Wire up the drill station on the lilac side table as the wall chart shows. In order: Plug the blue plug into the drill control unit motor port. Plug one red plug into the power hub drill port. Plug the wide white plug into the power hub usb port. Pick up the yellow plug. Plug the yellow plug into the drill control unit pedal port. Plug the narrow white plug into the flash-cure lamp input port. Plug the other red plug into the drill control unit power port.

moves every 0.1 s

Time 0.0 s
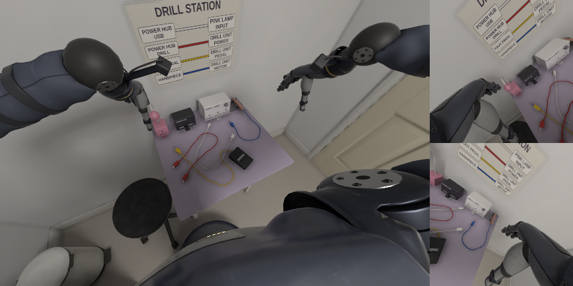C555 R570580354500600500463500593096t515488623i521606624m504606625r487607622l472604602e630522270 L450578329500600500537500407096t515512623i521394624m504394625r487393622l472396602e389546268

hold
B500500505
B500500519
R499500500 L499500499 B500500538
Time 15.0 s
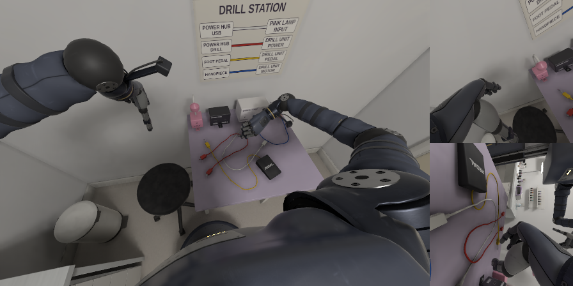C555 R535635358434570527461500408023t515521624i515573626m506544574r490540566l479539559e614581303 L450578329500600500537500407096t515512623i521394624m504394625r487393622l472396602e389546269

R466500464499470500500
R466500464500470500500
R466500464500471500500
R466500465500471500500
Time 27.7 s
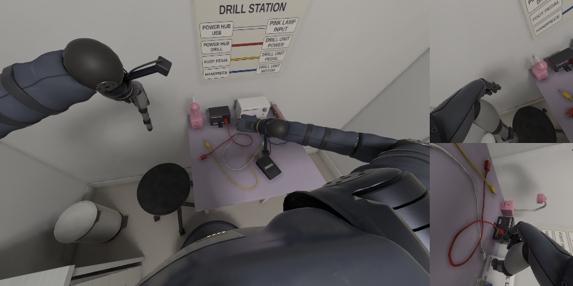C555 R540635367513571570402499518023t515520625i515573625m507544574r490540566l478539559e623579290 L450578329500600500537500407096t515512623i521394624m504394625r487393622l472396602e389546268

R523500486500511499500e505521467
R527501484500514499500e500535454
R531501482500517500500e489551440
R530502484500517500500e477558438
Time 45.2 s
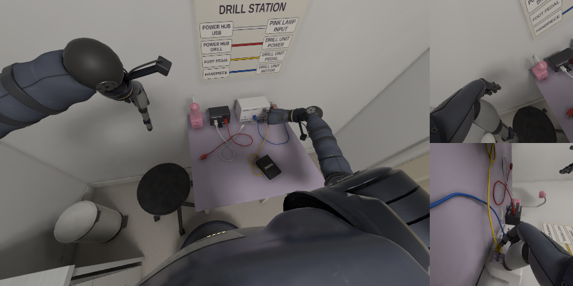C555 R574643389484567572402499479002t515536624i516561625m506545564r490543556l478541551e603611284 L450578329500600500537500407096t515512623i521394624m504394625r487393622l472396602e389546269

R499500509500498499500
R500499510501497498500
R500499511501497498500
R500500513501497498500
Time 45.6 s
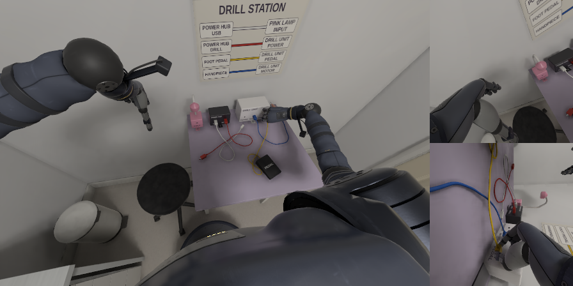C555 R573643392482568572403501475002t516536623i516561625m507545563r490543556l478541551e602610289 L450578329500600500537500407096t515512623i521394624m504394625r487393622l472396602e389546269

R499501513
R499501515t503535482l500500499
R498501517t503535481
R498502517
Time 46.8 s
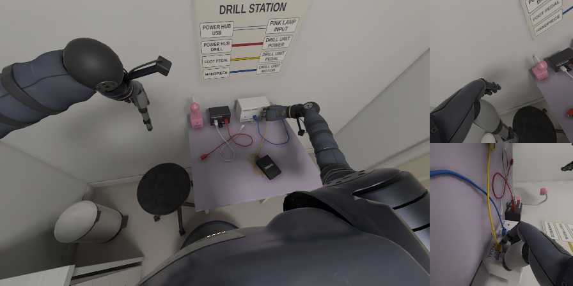C555 R573643395483567572402500478001t517537623i515562625m507545563r490543556l478541551e601609290 L450578329500600500537500407096t515512623i521394624m504394625r487393622l472396602e389546268

hold
Re503498499
Re513489499
Re521481499
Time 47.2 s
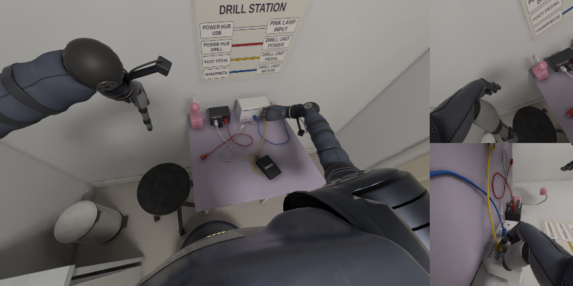C555 R573643395483567572402500478001t516537623i515562625m507545563r490543556l478541551e603607290 L450578329500600500537500407096t515512623i521394624m504394625r487393622l472396602e389546268

Rt505536481e523478500
Re521477501
Re519476503
Re517476504
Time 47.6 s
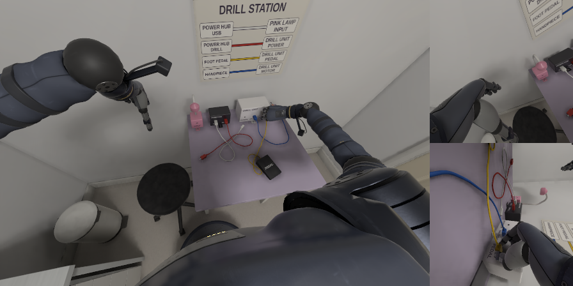C555 R573643395484567572402500478001t516537623i515562625m507545563r490543556l478541551e612598291 L450578329500600500537500407096t515512623i521394624m504394625r487393622l472396602e389546268

Re514477505
Re512477505
Re510477506
Re508479507
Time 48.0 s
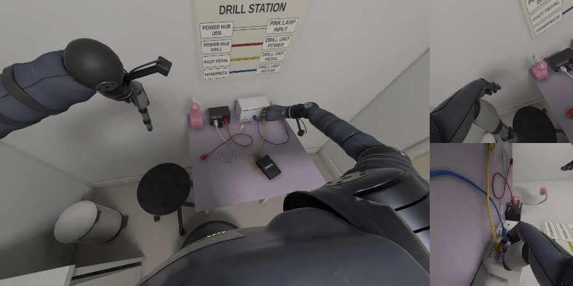C555 R573643395484567572402499478001t516537623i515562625m507545563r490543556l478541551e617588293 L450578329500600500537500407096t515512623i521394624m504394625r487393622l472396602e389546268

Re507480507
Re506481507
Re504482507
Rt506536480e503484506
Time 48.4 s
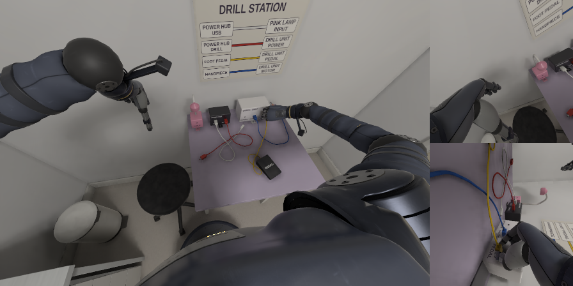C555 R573643395483567572402499478001t516537623i515562625m507545563r490543556l478541551e619580296 L450578329500600500537500407096t515512623i521394624m504394625r487393622l472396602e389546268

Re502485506
Re501487507
Re501486506
Re500488507
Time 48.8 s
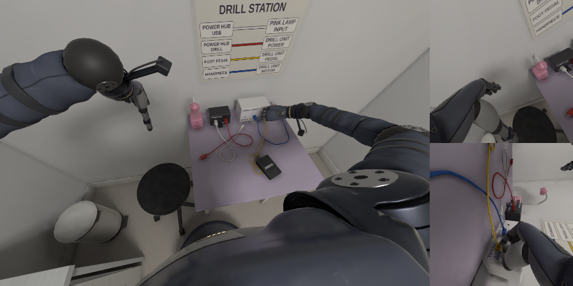C555 R573643395483567572402499478001t517537623i515562625m507545563r490543556l478541551e620574299 L450578329500600500537500407096t515512623i521394624m504394625r487393622l472396602e389546268

Re500488506
Re499488507
hold
Re499490505
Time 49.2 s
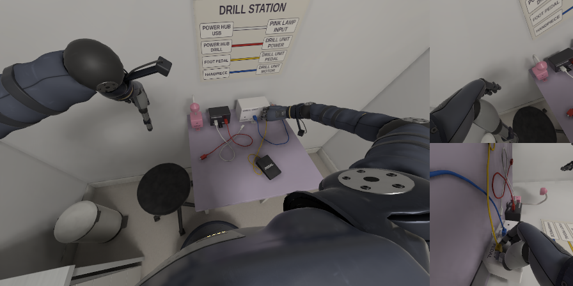C555 R573643395483567572402499478001t517537623i515562625m507545563r490543556l478541551e620570301 L450578329500600500537500407096t515512623i521394624m504394625r487393622l472396602e389546268

Re499489506
Re498488507
hold
Rt506531484i507467484e498491505
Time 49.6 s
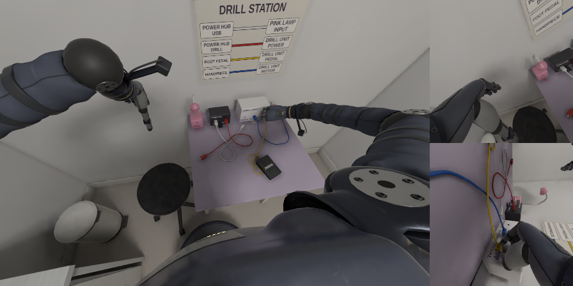C555 R573643395483567572402499478001t517537623i515562625m507545563r490543556l478541551e619565304 L450578329500600500537500407096t515512623i521394624m504394625r487393622l472396602e390546268

Rt502514495i502485495
Rt500499500i500501500
R500499499t500498500i500502500
R500499500t500497500i500502500
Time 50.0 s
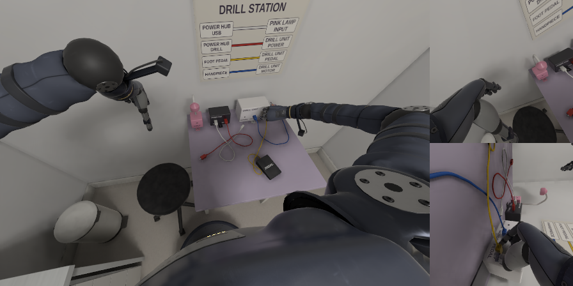C555 R573643395483567572402499478005t516535624i515565626m507545563r490543556l478541551e619564305 L450578329500600500537500407096t515512623i521394624m504394625r487393622l472396602e389546268

R500498501t500497500i500503500
R499497500t499489500i500508499m500499504r500498503l500499503
R500493495500501500500i500508499m500499506r500497504
R500488489500503500500t499492501i500503500m500500506r500498506l501498506
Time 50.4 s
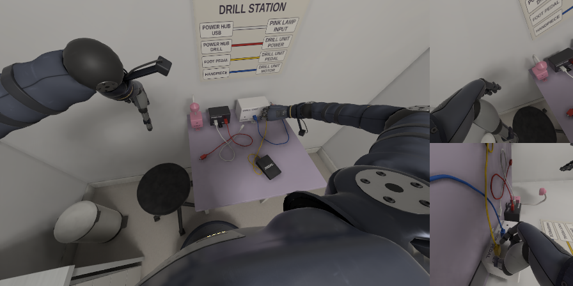C555 R573641393484567572402500479018t516525624i515573625m507544567r490540560l478540553e619563304 L450578329500600500537500407096t515512623i521394624m504394625r487393622l472396602e389546268

R493484485500509500500m499500506r500499505l501499503
R481483483499516500500i500498500m499500505r500500504
R470488485499520500500m500499504l500500502
R463494490499521500500i500499500m500500502r500500502
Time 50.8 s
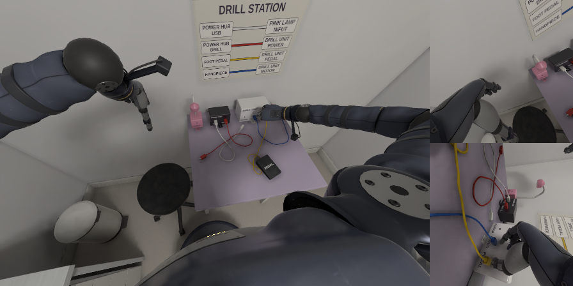C555 R565636387502568573400500503020t515523625i515571625m506543573r490540564l478539557e624558298 L450578329500600500537500407096t515512623i521394624m504394625r487393622l472396602e389546269

R459498493499522500500r500500502
R456498493499524500500l501500502e483498525
R456502491498526499500m500500501
R460507490498526499500
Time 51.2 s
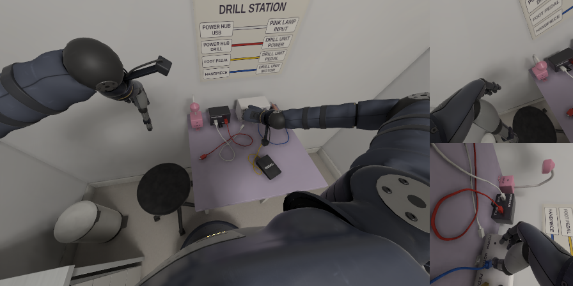C555 R547636383527570566407500538019t515523625i515571625m506543574r490540566l479539559e617557308 L450578329500600500537500407096t515512623i521394624m504394625r487393622l472396602e389546269

R468508493499522500500
R480513496499515500500
R490512499500509500500
R498507499
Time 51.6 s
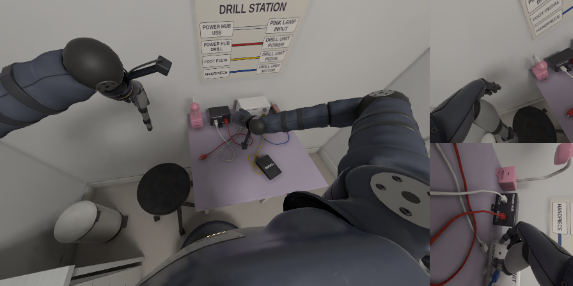C555 R540640381539571559417500555019t515523625i515571625m506543574r490540566l479539559e607562317 L450578329500600500537500407096t515512623i521394624m504394625r487393622l472396602e390546268

R500502500
hold
hold
R500510500t500506500i500495500
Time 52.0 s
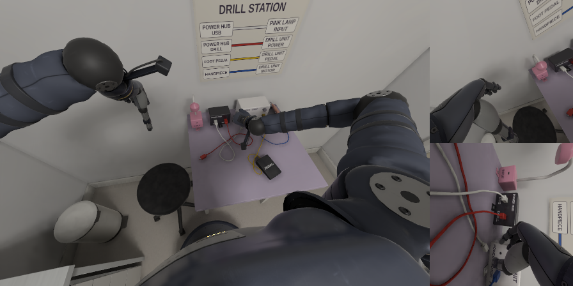C555 R540641381539570559417500555019t515523625i515571625m506543574r490540566l479539559e606563318 L450578329500600500537500407096t515512623i521394624m504394625r487393622l472396602e389546269

R500520501
R499524500t500506500i500495500
R499521500t500505500i500495500
R500513500t500505500i500495500
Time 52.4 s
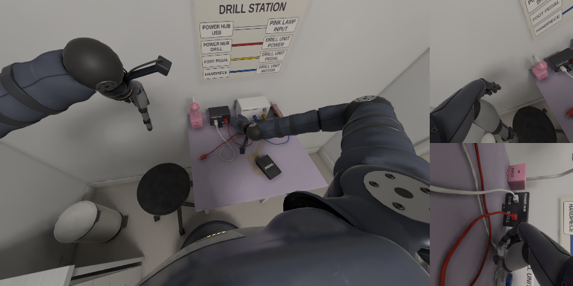C555 R540650381539571559417500555008t515531625i515565626m506543574r490540566l479539559e603567319 L450578329500600500537500407096t515512623i521394624m504394625r487393622l472396602e389546268

R500504500500499500500t500505500i500494500
Rt500505500i501494500
Rt500506500i501494500
Rt500504500
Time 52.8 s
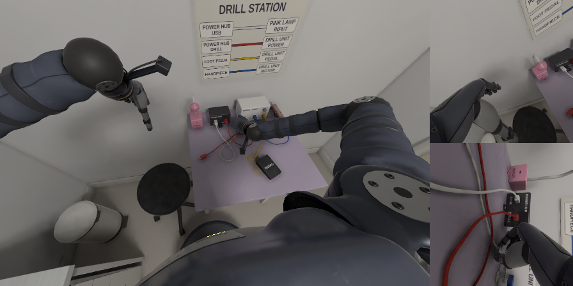C555 R540651382539571559416500555001t515535625i516560626m506543574r490540566l479539559e603568319 L450578329500600500537500407096t515512623i521394624m504394625r487393622l472396602e389546269

Rt500506498i500494498m500500499r500500499
Rt501511496i502489496m500500497r500500497l500500498
Rt502515494i503485494
Rt501510496i502490496m500500497r500500497l501500497
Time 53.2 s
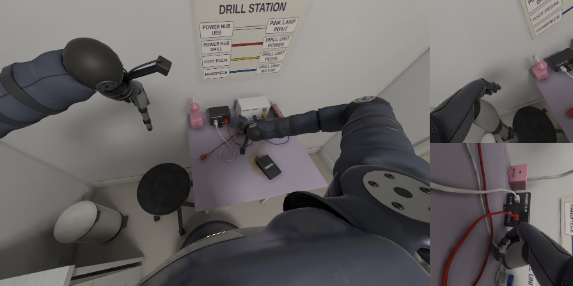C555 R540650382539571559416500555000t515536624i517558626m506543572r490540563l479539557e603568319 L450578329500600500537500407096t515512623i521394624m504394625r487393622l472396602e389546268

Rt501507497i501492497m500500497r500500497
Rm500500497l501501498
R499499500t501506498i500494498m500500497r500500497l500500498
R499490499500499500500m500500497l500500498e502493500
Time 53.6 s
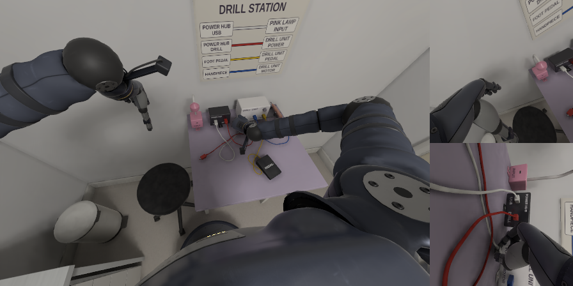C555 R540650381539571559416500555001t515535624i516558625m506544568r490540560l479540555e603568319 L450578329500600500537500407096t515512623i521394624m504394625r487393622l472396602e389546268

R496479496500497500500m500500497r500501498l500500498e506487498
R487471490500493500500l500501499e508485497
R476470483500489500500e505488498
R466476479500485500500m500501499r500501499l500501499e499491502
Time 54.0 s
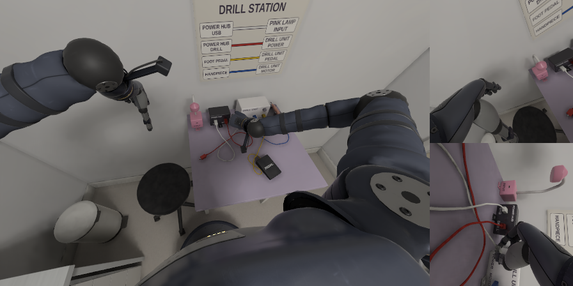C555 R532639376531571564410500544001t515535624i516559625m506544566r490541559l479541553e606563318 L450578329500600500537500407096t515512623i521394624m504394625r487393622l472396602e389546269

R458484478500483500500e492495507
R453492482500484500500r500501499e484499513
R451496487500484500500e478501516
R450499490500484500500e474502517
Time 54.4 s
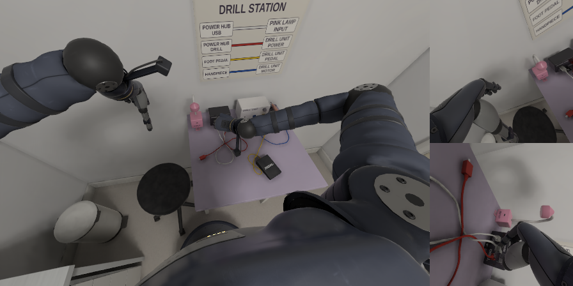C555 R512636369515570569402501521001t515535624i516559625m506545565r490542558l478541552e600561323 L450578329500600500537500407096t515512623i521394624m504394625r487393622l472396602e389546268

R450501491500484500500e471503517
R450504494500484500500e469502517
R451508499500483501500t501507498i501493498e466503516
R454512505500483501500e468506513
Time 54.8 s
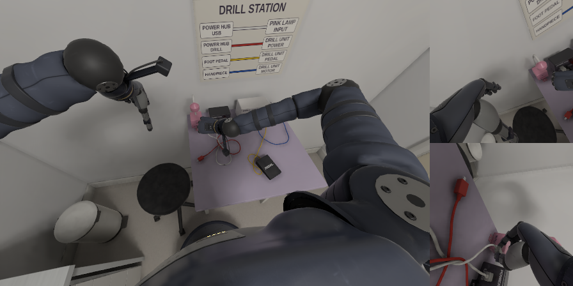C555 R490638368498570571400500497001t515535624i516558625m506545565r490542558l478541552e586562330 L450578329500600500537500407096t515512623i521394624m504394625r487393622l472396602e389546269

R459514510500484500500t501509498i501492498m500500499e469505511
R473511515500488500500t502510497i502491497r499501499l500501499
R487507517500493501500t502512496i502489496m500500498r499501498
R496503511t502513496i502488496
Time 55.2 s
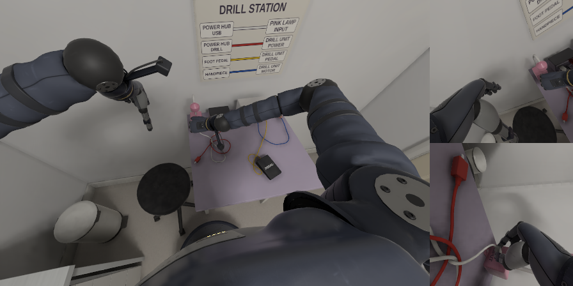C555 R480643374487570570402500482001t515536624i516558625m507545564r490543557l478542552e576564333 L450578329500600500537500407096t515512623i521394624m504394625r487393622l472396602e390546268

Rt502515495i502487495
Rt502510497i501491497
Rt501506498i500494498
Rm500500501r500500501l501499500
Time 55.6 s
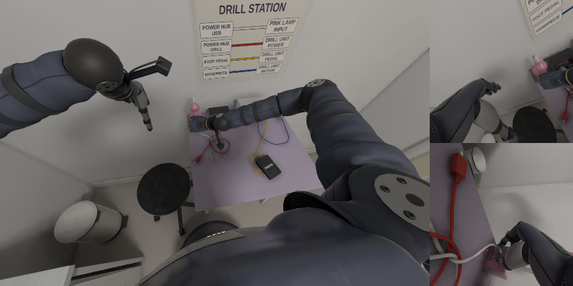C555 R479642374487570570402500482001t515535624i516558625m507545563r490543556l478542551e576565333 L450578329500600500537500407096t515512623i521394624m504394625r487393622l472396602e389546269

Rl501499501
Rt502507498i501495498m500500502
hold
R500501501500501501500
R499501502499503502500
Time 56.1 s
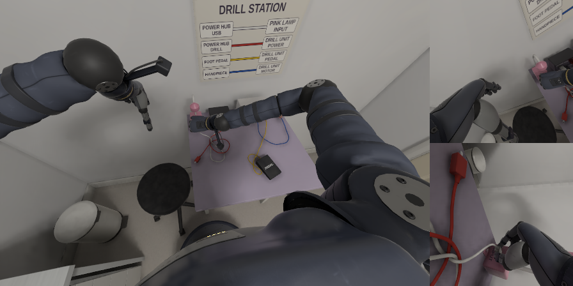C555 R479643374487570570402499482002t515535624i516558625m507545565r490543557l479541552e576565333 L450578329500600500537500407096t515512623i521394624m504394625r487393622l472396602e389546269

R499501503499503502500
R499500504
R499500504
R499500504
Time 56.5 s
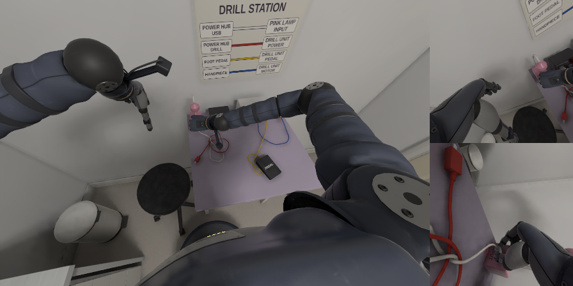C555 R479643376487571570401497485002t516535624i516558625m507545565r490543557l479541552e575566333 L450578329500600500537500407096t515512623i521394624m504394625r487393622l472396602e389546268

hold
R500499503t500508498i500494498
Rt500509498i501492498m500500499
Rt500511497i501491497r500500499l500500499
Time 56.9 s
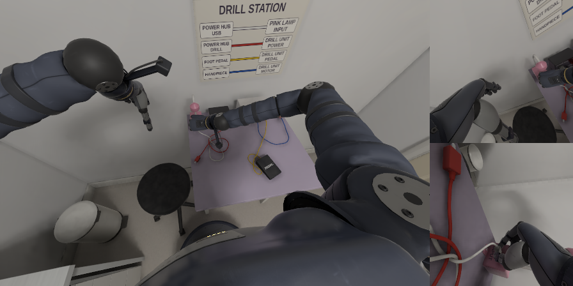C555 R479643376487571569401497485001t517535624i516558625m507545565r490543557l479541552e575566333 L450578329500600500537500407096t515512623i521394624m504394625r487393622l472396602e389546269

Rt500512496i502489496m500500498
Rt500514496i502487496r500501499l500501499
Rt500514495r500501499
hold
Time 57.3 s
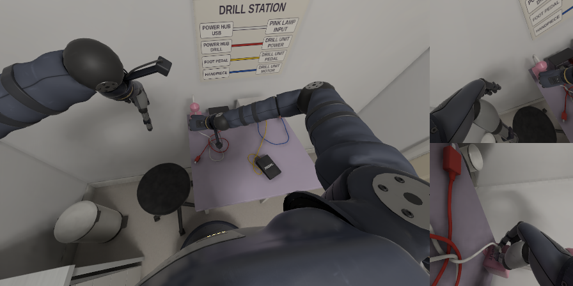C555 R479643376487571569401497485001t516536624i516558625m507545563r490543556l478542551e575566333 L450578329500600500537500407096t515512623i521394624m504394625r487393622l472396602e389546269

Ri502487495
hold
hold
R501500500
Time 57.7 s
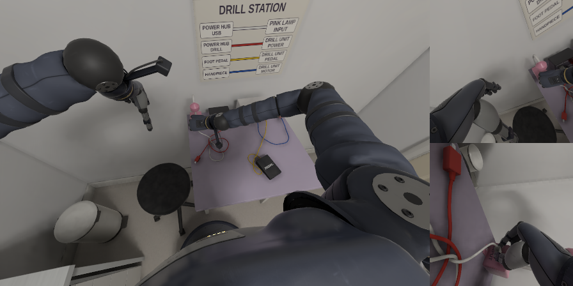C555 R479643376487571569401497485001t516536624i516558625m507545563r490543556l478542551e575566333 L450578329500600500537500407096t515512623i521394624m504394625r487393622l472396602e389546269

R501500498
R501500496t500512496i502489496
R501500495t500508498i501493498
Rt501506498i501495498m500500501
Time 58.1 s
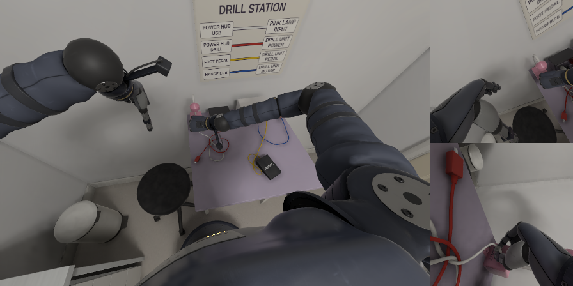C555 R479643375488571570401497485001t515536624i516558625m507545563r490543556l478542551e576567333 L450578329500600500537500407096t515512623i521394624m504394625r487393622l472396602e389546268

Rr500499501l501499501
Ri501494498m500500502
hold
hold
